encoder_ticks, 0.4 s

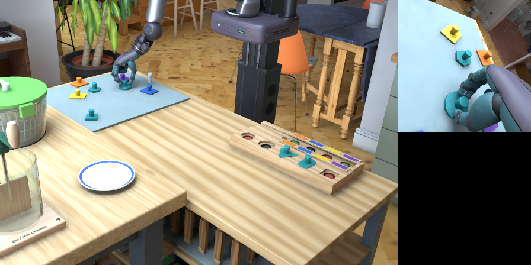R joints 43 61 21 109 -144 33 143, 497 -220 38, 0 0 -100, 77 -64 0, 24, tips 15 26 124, 24 64 125, 6 66 125, -10 40 66, -21 39 59. Torso joints 847. Base. Camera 1579 1261 751, -64 -62 -46, -71 70 4
2539,2741,2284,3291,411,2423,3672,24,15,26,124,24,64,125,6,66,125,-10,40,66,-21,39,59,847,0,0,2048

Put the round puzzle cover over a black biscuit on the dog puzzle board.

2547,2749,2292,3290,407,2430,3668,12,15,31,124,24,57,125,6,58,125,-10,40,65,-21,40,59,845,0,0,2048
